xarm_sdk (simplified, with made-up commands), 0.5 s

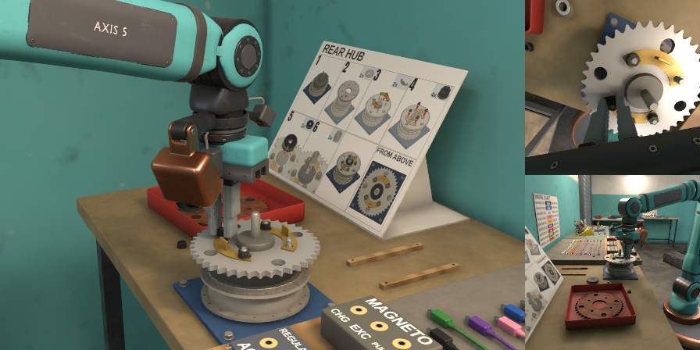R 499 203 104, 0 0 -100, 59 -81 0, 12. Base. Camera 180 -513 438, 44 84 -32, 89 -46 0
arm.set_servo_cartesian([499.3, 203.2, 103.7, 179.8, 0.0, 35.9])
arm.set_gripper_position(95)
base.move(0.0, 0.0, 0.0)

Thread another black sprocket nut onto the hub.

arm.set_servo_cartesian([499.2, 203.1, 105.6, 179.9, 0.0, 58.6])
arm.set_gripper_position(211)
base.move(-0.1, -0.1, 0.0)
